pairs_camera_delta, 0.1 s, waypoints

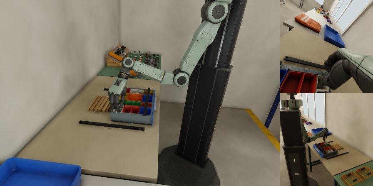R -126 76 1085, -3 90 43, -49 36 -79, 23, tips 19 35 148, 31 77 150, 8 77 150, -13 48 79. Base. Camera 653, 4 -90 -43

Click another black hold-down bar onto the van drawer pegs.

position x=-33 y=+32 z=-45 rotation rx=+0.4 ry=-15.2 rz=-7.2 grip=-1 thumb thumb_x=+0 thumb_y=+0 thumb_z=+0 index index_x=+0 index_y=+0 index_z=+0 middle middle_x=+0 middle_y=+0 middle_z=+0 ring ring_x=+0 ring_y=+0 ring_z=+0 | base forward=+0 left=+0 turn_left=+0.0
